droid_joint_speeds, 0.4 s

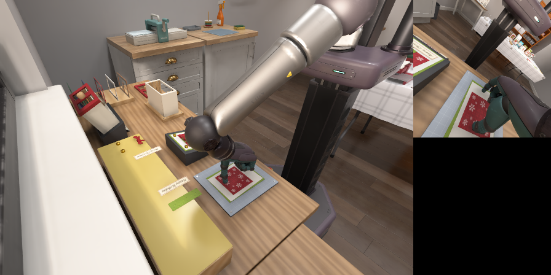R joints -23 84 -36 60 -140 -90 -13, 512 39 25, -6 1 -100, -100 5 6, 49, tips 7 2 124, 15 87 125, 6 44 74, -10 40 66, -21 39 59. Torso joints 773. Base. Camera 855 337 486, -49 -63 -60, -79 62 0

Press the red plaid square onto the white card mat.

[-0.19, -0.15, 0.02, 0.45, 0.05, 0.22, -0.09, 0.60, 0.012, 0.007, -0.001, 0.000, 0.000, 0.000, 0.000, 0.000, 0.000, 0.000, 0.000, 0.000, 0.000, 0.000, 0.000, 0.000, 0.000, 0.000, 0.000]
